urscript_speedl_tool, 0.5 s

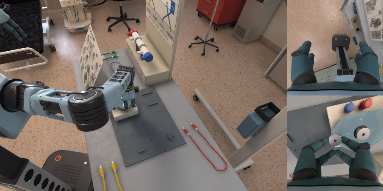R -79 727 531, -1 100 0, -20 0 98, 24, tips 18 -20 131, 19 21 131, -19 7 127, -19 -7 127. L -694 492 802, 0 100 0, 99 0 -16, 112, tips 19 66 131, 19 -66 131, -19 -66 131, -19 66 131. Base. Camera 848, 0 78 63, 100 0 0

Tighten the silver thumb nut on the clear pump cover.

speedl(in_tool([0.018, 0.032, 0.000, 0.00, 0.01, -2.05]), a=5) # right
rq_move(179) # right
set_thumb([0.000, -0.011, -0.001]) # right
set_index([0.000, 0.005, 0.000]) # right
set_middle([0.000, 0.031, 0.007]) # right
set_ring([0.000, -0.031, 0.007]) # right
speedl(in_tool([0.000, 0.000, 0.000, 0.00, 0.00, 0.00]), a=5) # left
rq_move(0) # left
set_thumb([0.000, 0.000, 0.000]) # left
set_index([0.000, 0.000, 0.000]) # left
set_middle([0.000, 0.000, 0.000]) # left
set_ring([0.000, 0.000, 0.000]) # left
set_base([0.000, 0.000, 0.000])
